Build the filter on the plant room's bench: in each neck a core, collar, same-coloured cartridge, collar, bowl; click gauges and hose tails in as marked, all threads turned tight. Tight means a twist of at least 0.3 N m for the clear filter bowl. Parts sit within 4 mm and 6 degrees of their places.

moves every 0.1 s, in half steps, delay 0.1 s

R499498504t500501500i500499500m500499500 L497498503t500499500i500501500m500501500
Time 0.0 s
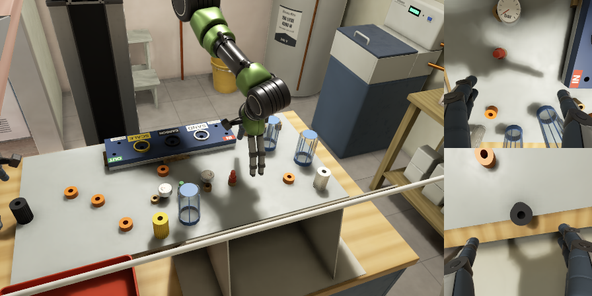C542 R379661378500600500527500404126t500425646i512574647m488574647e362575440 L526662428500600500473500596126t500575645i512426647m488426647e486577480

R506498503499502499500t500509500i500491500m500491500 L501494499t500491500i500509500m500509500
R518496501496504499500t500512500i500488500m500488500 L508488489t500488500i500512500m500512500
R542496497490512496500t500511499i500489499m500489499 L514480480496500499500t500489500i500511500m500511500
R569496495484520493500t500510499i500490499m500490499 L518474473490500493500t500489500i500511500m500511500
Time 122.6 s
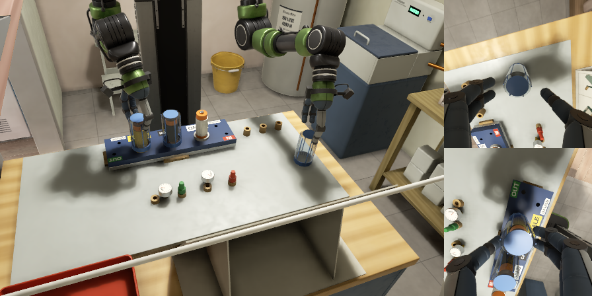C542 R450646439498600500434499575047t500467645i512532647m488531647e411623528 L571648442500600500502500400074t500546646i512455647m488455646e531619532

hold
hold
L499498504
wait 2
L500516503t500495500i500505500m500505500
L500532503
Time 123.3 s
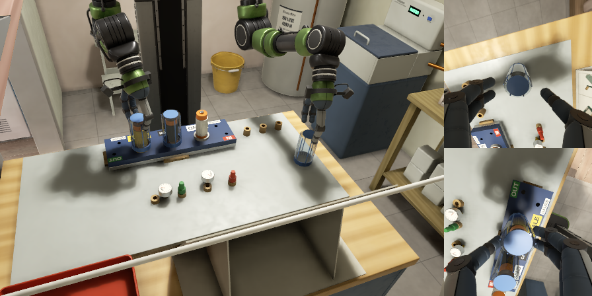C542 R450646440498600500434499575047t500467645i512532647m488531647e411623528 L571648442500600500502500400074t500546646i512455647m488455646e531619532

L499542504t500495500i500505500m500505500
L499536504t500495500i500505500m500505500
L499522504t500495500i500505500m500505500
Lt500495500i500505500m500505500
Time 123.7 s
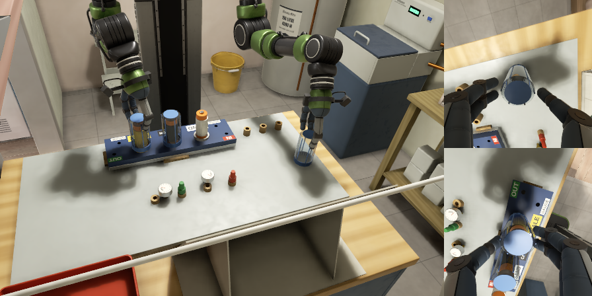C542 R450646440498600500434499575047t500467645i512532647m488531647e411623528 L571655442500600500502500400061t500540646i512461647m488461646e530620534

L500502503t500495500i500505500m500505500
Lt500495500i500505500m500505500
Lt500495500i500505500m500505500
Lt500499500i500505500m500505500
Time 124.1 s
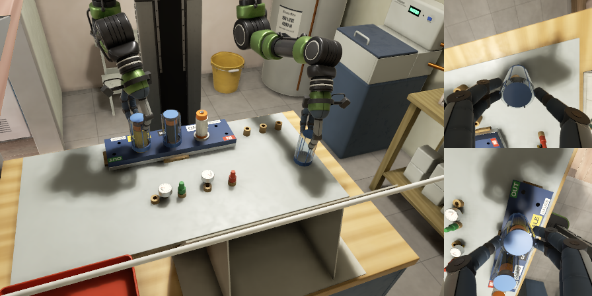C542 R450646440498600500434499575047t500467645i512532647m488531647e411623528 L571656442500600500502500400050t500534646i512467647m488467647e530620534

L499496501t500496499i500503500m500502500
L499492501t500489498i500507499m500506499
L499482501t500483496i500511498m500511498
L496470504t500483495i500512497m500512497
L479450507499504501500t500483496i500514497m500514497
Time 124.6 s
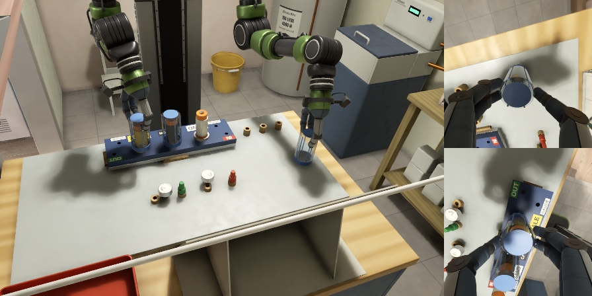C542 R450646440498600500434499575047t500467645i512532647m488531647e411623528 L570655442500600500502500400047t500532645i512467647m488468647e530620534

L455436512499508501500
L425428516500512500500t500484496i500515497
L401430520500516500500
L384438523500520500500
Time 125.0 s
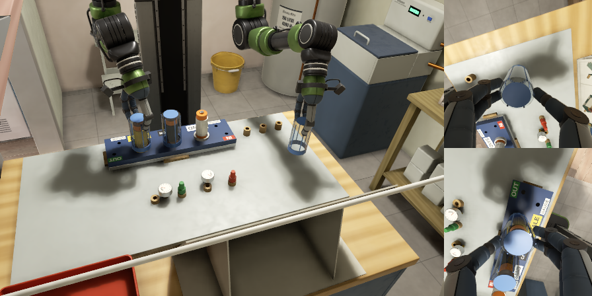C542 R450646440498600500434499575047t500467645i512532647m488531647e411623529 L560643444500600500495500400047t500532645i512467647m488468647e528620535

L377444525500522500500
L376450526501524501500
L374452525501526501500
L374454525501528501500
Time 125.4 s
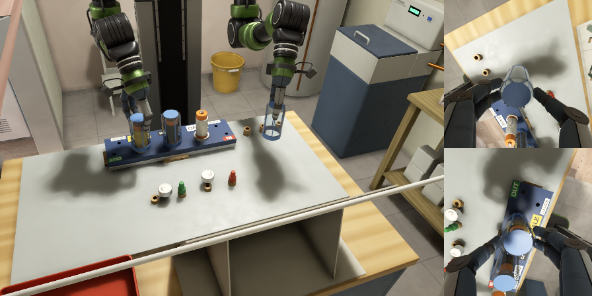C542 R450646440498600500434499575047t500467645i512532647m488531647e411623528 L538634447500600500481500402047t500532645i512467647m488468647e523621538

L374456525499528501500
L374454525499528501500
L374454525500528503500
L377454525501530501500
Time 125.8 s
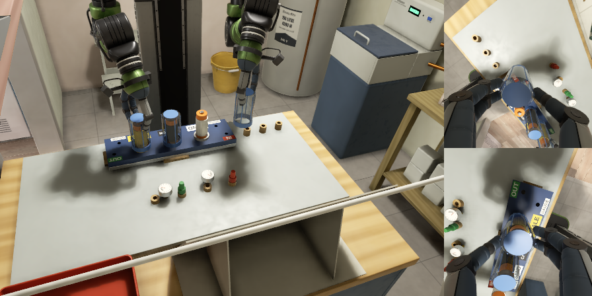C542 R450646440498600500434499575047t500467645i512532647m488531647e411623528 L519627450500600500467500405047t500532645i512467647m488468647e520621538

L380458525501530501500
L393464520500526500500
L410474518499522501500
L435486515500516503500
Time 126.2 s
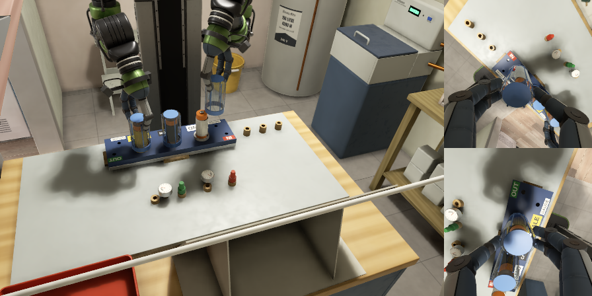C542 R450646440498600500434499575047t500467645i512532647m488531647e411623528 L499621454501600500452500412047t500532645i512467647m488468647e517621535

L460496512500510503500
L480502509
hold
hold
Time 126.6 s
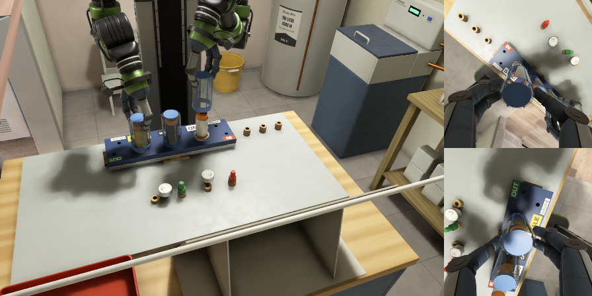C542 R450646440498600500434499575047t500467645i512532647m488531647e411623528 L492620455500600500447500415047t500532645i512467647m488468647e515620534

L500498503
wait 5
L503498503
hold
hold
hold
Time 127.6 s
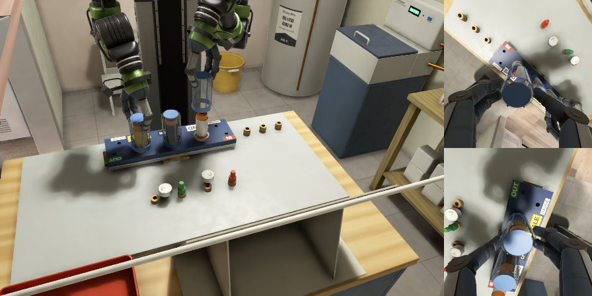C542 R450646440498600500434499575047t500467645i512532647m488531647e411623528 L492620455500600500447500415047t500532645i512467647m488468647e515620535

L499506504503500497500
L497518503504500496500
L497540503
L499558501503498497500
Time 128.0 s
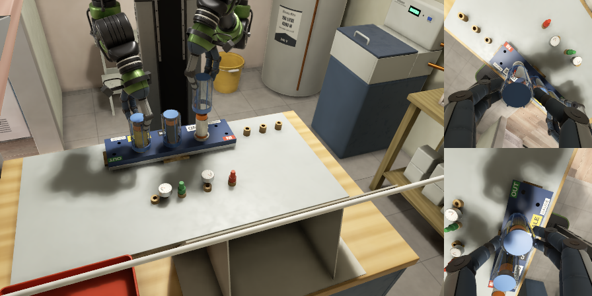C542 R450646440498600500434499575047t500467645i512532647m488531647e411623528 L492622455501600501447502415047t500532645i512467647m488468647e515620535

L500572503
L501578504499496499500
L501578504
L501574504
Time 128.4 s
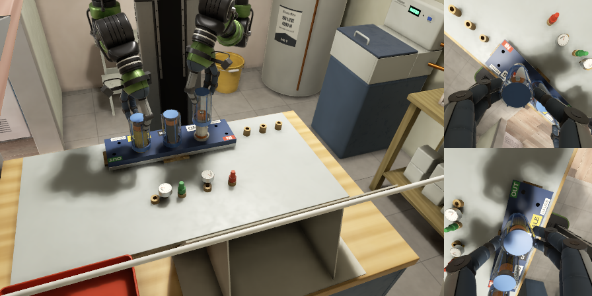C542 R450646440498600500434499575047t500467645i512532647m488531647e411623528 L492636455502600502449503414047t500532645i512467647m488468647e516622543

L500558503499498501500
L500542503
L500528503
L500516503
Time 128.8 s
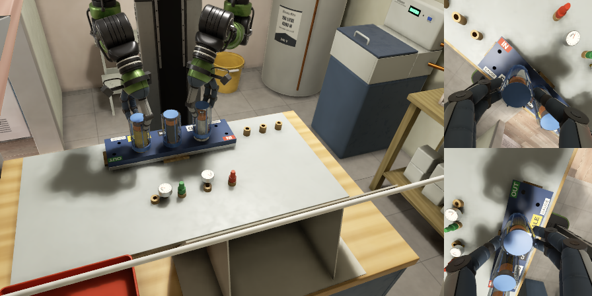C542 R450646440498600500434499575047t500467645i512532647m488531647e411623528 L492645455502600502449503414047t500532645i512467647m488468647e517622546

L500508503500506500500
L500502503500516500500
L501500504500550500500
L501500504501588501500
